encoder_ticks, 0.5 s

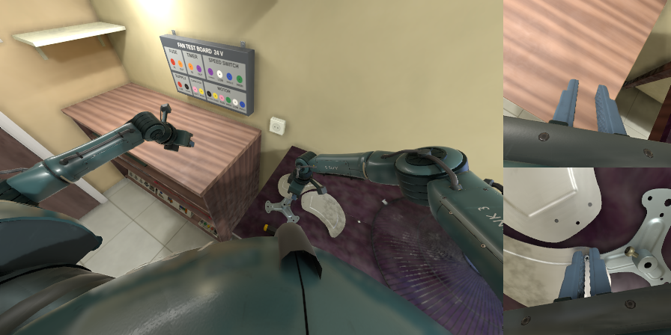R joints 77 7 -127 55 -78 51 161, 523 -89 771, 0 0 -100, -92 39 0, 8. L joints 36 61 -42 102 47 -60 -145, 552 359 961, 61 0 -79, 0 -100 0, 23. Torso joints 470. Base. Head 11 49. Camera 106 16 1395, 65 13 -75, 20 -98 0
2922,2129,608,2671,1159,2633,3875,8,2453,2743,1570,3208,2578,1365,397,23,470,0,0,2048,2179,2602

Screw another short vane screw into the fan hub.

2931,2138,611,2687,1160,2633,3877,23,2438,2749,1573,3221,2576,1391,403,23,470,0,0,2048,2179,2600
